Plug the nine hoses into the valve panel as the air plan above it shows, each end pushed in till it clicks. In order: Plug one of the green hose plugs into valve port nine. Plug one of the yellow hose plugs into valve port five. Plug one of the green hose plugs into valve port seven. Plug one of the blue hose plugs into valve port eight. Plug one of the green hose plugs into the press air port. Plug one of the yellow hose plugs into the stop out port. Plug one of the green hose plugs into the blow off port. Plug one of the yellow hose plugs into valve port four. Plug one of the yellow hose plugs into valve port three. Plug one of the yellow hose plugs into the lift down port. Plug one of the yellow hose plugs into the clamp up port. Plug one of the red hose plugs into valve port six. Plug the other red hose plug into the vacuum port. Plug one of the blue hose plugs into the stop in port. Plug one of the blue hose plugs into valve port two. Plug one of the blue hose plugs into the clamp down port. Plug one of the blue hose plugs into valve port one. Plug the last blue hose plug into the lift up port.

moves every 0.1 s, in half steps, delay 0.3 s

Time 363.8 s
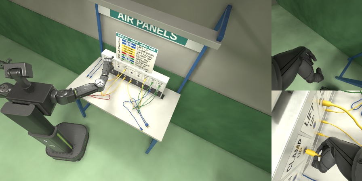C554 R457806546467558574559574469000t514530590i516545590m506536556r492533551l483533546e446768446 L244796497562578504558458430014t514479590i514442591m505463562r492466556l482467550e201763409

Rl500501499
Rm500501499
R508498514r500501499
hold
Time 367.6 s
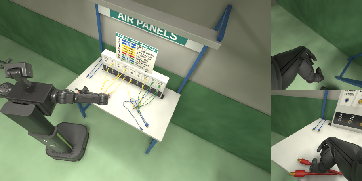C554 R385848482448583520538501592014t514521591i514558592m505537562r492534555l482533550e456777415 L244796498562578504558458430014t514479590i514442591m505463562r492466556l482467550e201763409

hold
R501498498
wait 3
R503498499
hold
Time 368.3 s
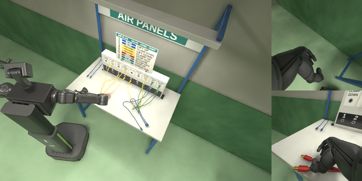C554 R384849481448583520535500594014t514521591i514558592m505537562r492534555l482533550e456779416 L244796498562578504558458430014t514479590i514442591m505463562r492466556l482467550e201763409

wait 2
R494510503488500505500
R483520509477500508500
R476532514467498514500
R471536516464498514500
R480534512473498512500
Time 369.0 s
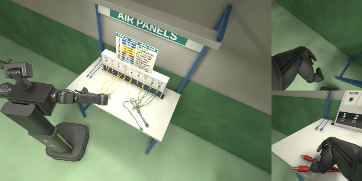C554 R383850482447583517535503594014t514521591i514558592m505537562r492534555l482533550e456779416 L244796497562578504558458430014t514479590i514442591m505463562r492466556l482467550e201763409

R489526508
R501516510495500502500
R506508517
R509504521501500498500
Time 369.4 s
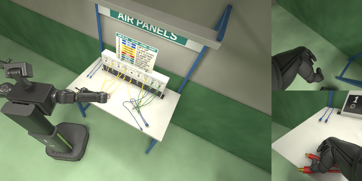C554 R379856484441580502533523592014t514521591i514558592m505537562r492534555l482533550e454782423 L244797498562578504558458430014t514479590i514442591m505463562r492466556l482467550e201763409

R510504519504500497500
R507504508506500497500i500501500
R503506499508500498500
R501504494i500502501r500500501
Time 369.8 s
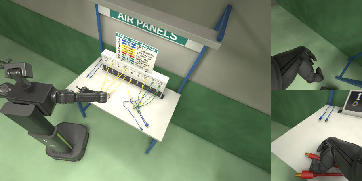C554 R380857486441580501533523592013t514521591i514557591m505537562r492534555l482533550e453783425 L244796497562578504558458430014t514479590i514442591m505463562r492466556l482467550e201763409

hold
Ri499502501
Rt500503500i499498501
Rt500505500i500496501
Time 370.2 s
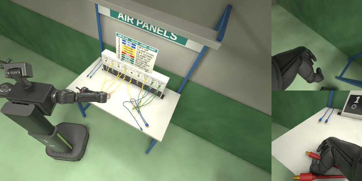C554 R380857487442581504533519592013t514521591i515557591m505537562r492534555l482533550e453784425 L244796497562578504558458430014t514479590i514442591m505463562r492466556l482467550e201763409

hold
Ri500495500
Rt500497500i500495500
Ri501495500
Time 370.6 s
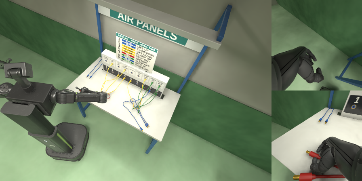C554 R380857487442581504533519592009t514524591i515555592m505537562r492534556l482533550e453784424 L244796498562578504558458430014t514479590i514442591m505463562r492466556l482467550e201763409

Ri501495500
Ri501495500
Ri500495500
hold
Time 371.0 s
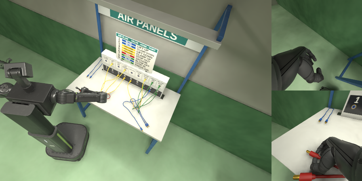C554 R380857487442581504533519592008t514523591i515550592m505537562r492534556l482533550e453784424 L244796498562578504558458430014t514479590i514442591m505463562r492466556l482467550e201763409

Rt501510496i501492495m500500499r500500499
Rt502519491i504485488m500500497r500500497l500500498
Rt503525486i505480482
R501492498t503524486m500500497l501500498
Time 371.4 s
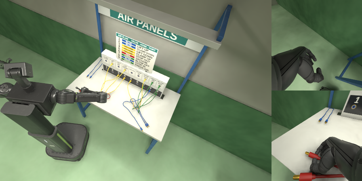C554 R380857487442581504533519592007t514522591i515546593m505537562r492534556l482533550e453784424 L244796498562578504558458430014t514479590i514442591m505463562r492466556l482467550e201763409

R501480498i505478482m500500497r500500498l501501498
R501460498t503524485r500500498
R501446498t502520488i504481485m500500497r500500498l500500498
R501446498t501515492i503484489r500500498l500500498
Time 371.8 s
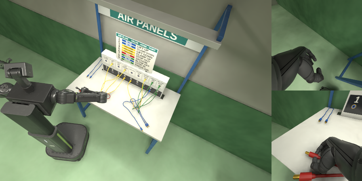C554 R380857487442581504533520592004t515525591i516546593m505537558r492533553l482533547e453783424 L244796498562578504558458430014t514479590i514442591m505463562r492466556l482467550e201763409

R501456498t501511494i502487491m500500498r500500498
R499474497m500500498r500500498l500500498
Ri502487491r500501498
R501496498
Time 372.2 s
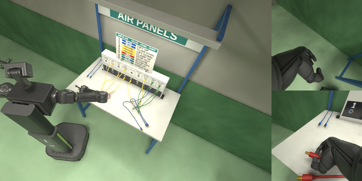C554 R380849487442581504533519592004t514526591i516547594m505537555r492533550l482534545e454780423 L244796497562578504558458430014t514479590i514442591m505463562r492466556l482467550e201763409

Rm500501499r500501499l500501499
hold
hold
R510498494503500499500
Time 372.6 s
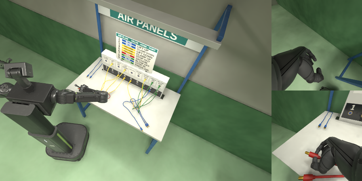C554 R380847487442581504533520592004t514525591i516547593m505537553r492534548l482534543e455778423 L244796498562578504558458430014t514479590i514442591m505463562r492466556l482467550e201763409

R522496489r500501499
R541494480504500497500
R558492471505498498500
R572490465506498497500
R581488463508498498500
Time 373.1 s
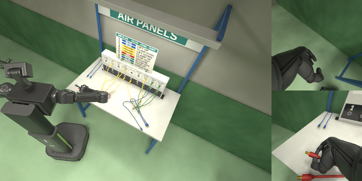C554 R382846486442581505533519592004t514525591i516547593m505538553r492535548l482535543e455778421 L244796498562578504558458430014t514479590i514442591m505463562r492466556l482467550e201763409

R584488460508498498500
R584488460508498498500
R582488461506498497500
R575490464506498497500
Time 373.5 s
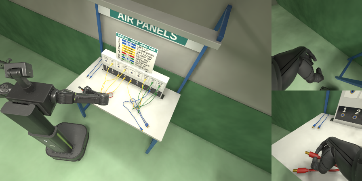C554 R391845482443582507533515593004t514525591i516547593m505538553r492535547l482535543e458770411 L244796497562578504558458430014t514479590i514442591m505463562r492466556l482467550e201763409

R560492472
R542494478504498497500
hold
R510498494
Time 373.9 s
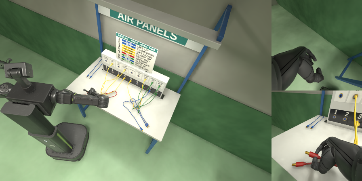C554 R407843475444582510532510594004t514525591i516547593m505538553r492535547l482535543e460761400 L244796498562578504558458430014t514479590i514442591m505463562r492466556l482467550e201763409

hold
R501500498
hold
hold
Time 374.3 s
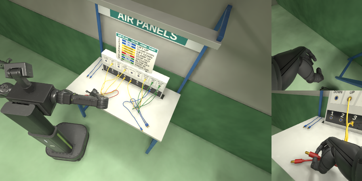C554 R412842473445583511531508595004t514525591i516547593m505538553r492535547l482535543e459758397 L244796497562578504558458430014t514479590i514442591m505463562r492466556l482467550e201763409

R496494503499506502500
R493488508496514503500
R489472512492528502500
R489458515489540503500
R496438511485548506500t502513493i502486490r499501500
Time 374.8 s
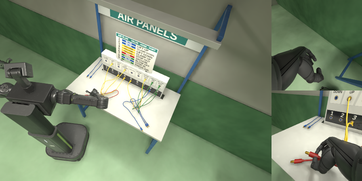C554 R412842473445583511532508594004t514525591i516547593m505538553r492535547l482535543e459758397 L244796498562578504558458430014t514479590i514442591m505463562r492466556l482467550e201763409

R509426505484550507500t502515492i503484488e498480476
R524416495486548508500t503517490i504482486e492468461
R535412487489542508500t503519489i504480484e488462447
R541412480492534507500t503521487i505479482
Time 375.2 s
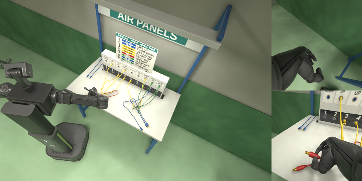C554 R411836476446582517550515585004t514525591i516547593m505538553r492536547l482535543e459757396 L244796498562578504558458430014t514479590i514442591m505463562r492466556l482467550e201763409

R548414476494526506500t504523485i506477480
R550420473495520504500
R549426475496516503500
R540444479496512503500t503523485
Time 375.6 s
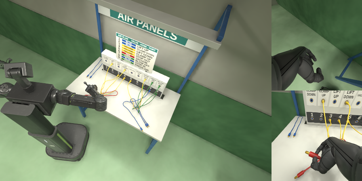C554 R416822475448582525569523568004t515525591i515547593m505538553r491536547l482535543e458751388 L244796498562578504558458430014t514479590i514442591m505463562r492466556l482467550e201762409

R528460486499508502500
R516478493t502519488i505480484r500500499
Rt502515492i504484489m500501499r500501499l500501499
Rt501511494i503487491
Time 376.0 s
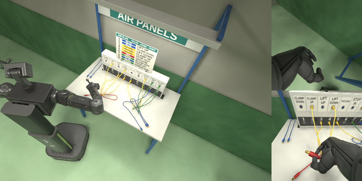C554 R424809471449581529576526560004t515526591i515547593m505538553r491536547l482535543e453742378 L244796497562578504558458430014t514479590i514442591m505463562r492466556l482467550e201763409

hold
hold
B499497500
B496489500
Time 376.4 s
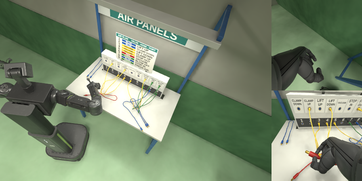C554 R426806470449581529577527558004t515526591i515547593m505538552r491537546l481536542e452740375 L244796497562578504558458430014t514479590i514442591m505463562r492466556l482467550e201763409

B492476499
Rm500499501r500499500l500499501 B489464499
B485453499
B482445499
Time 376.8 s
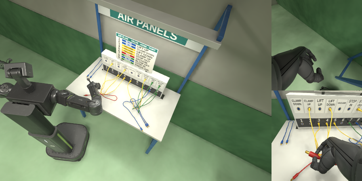C554 R427806470450581529577526558005t515525591i515547593m505539552r491537546l481536542e453740375 L245797497562578504557458430014t514479590i514442591m505463562r492466556l482467550e203763408

B481441498
B481441498
B482444498
B484450499
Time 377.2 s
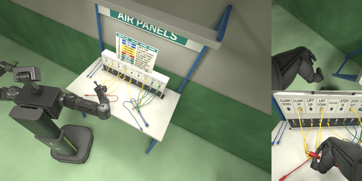C554 R446807462450581530577527558004t515525591i515547593m505538552r491536546l481535543e471740366 L264796489562578504557458430014t514479590i514442591m505463562r492466556l482467550e221763401

B487459499
R496498500 B490470499
B495483499
hold
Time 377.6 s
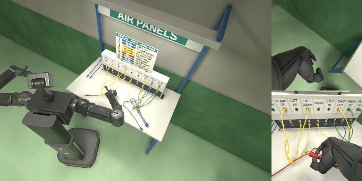C554 R470807451450581530577527558004t515525591i515547593m505538552r491536546l481535543e494740356 L288796480562578504557458429014t514479590i514442591m505463562r492466556l482467550e244763392

hold
hold
hold
hold
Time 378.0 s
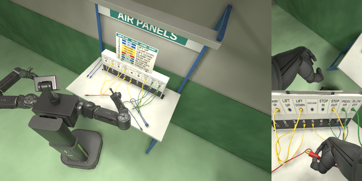C554 R478806447450581530577527558004t515525591i515547593m505538552r491536546l481535543e502740352 L297796476562578504557458429014t514479590i514442591m505463562r492466556l482467550e252763389

R510504499499508502500
R514508503497516505500
R529516509493530508500
R548520513491544511500
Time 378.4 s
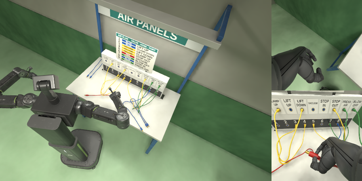C554 R477806448450581530577527558004t515525591i515547593m505538552r491536546l481535543e502740353 L296796477562578504557458429014t514479590i514442591m505463562r492466556l482467550e252763389

R567518515489554515500
R584514517491558516500t500513493i503486490l501500500
R594508521493558517500t501515492i504484488
R598506525496554516500t501517490i504482486
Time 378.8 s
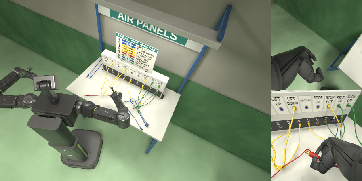C554 R481809449451580535584531545004t515525591i515547593m505538552r491536546l481535543e503742355 L296796477562578504557458429014t514479590i514442591m505463562r492466556l482467550e252763389

R598510534497548514500t502519489i505480484
R593518543498544512500t502521487i505479482
R584530554498540512500t503523485i506477480
R573540562499538511500
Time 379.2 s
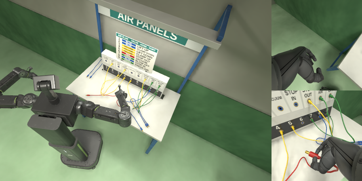C554 R497811453457577547590542514004t515525591i515547593m505538552r491536547l482535543e505744358 L296796477562578504557458429014t514479590i514442591m505463562r492466556l482467550e252763389

R562548569501536510500t502523485
R551556572502534508500
R543562575502532508500
R536568575501530507500
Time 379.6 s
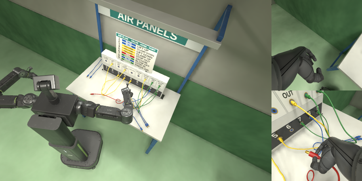C554 R512815462463575555587549491004t515525591i515547593m505538552r491536547l482535543e509750367 L296796477562578504557458429014t514479590i514442591m505463562r492466556l482467550e252763389

R529570576501528507500
R524572575503526506500
R520568575504524505500
R519562573503520504500
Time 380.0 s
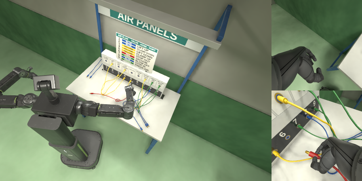C554 R520825475469572562580555476004t515526591i515547593m505538552r491536547l482535543e510760381 L296796477562578504557458429014t514479590i514442591m505463562r492466556l482467550e252763389

R520548571503516504500
R525532567502510501500e474538579
R527518563e472528574
R528510557e472520567
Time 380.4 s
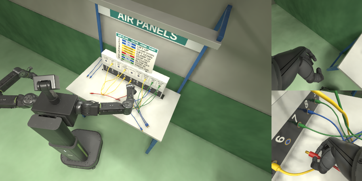C554 R524837489475571566574558465004t515526591i515547593m505538552r491536547l482535543e508771396 L296796477562578504557458429014t514479590i514442591m505463562r492466556l482467550e252763389

R523504545
R515502531
R507500516
R503498506t502521486i506478481
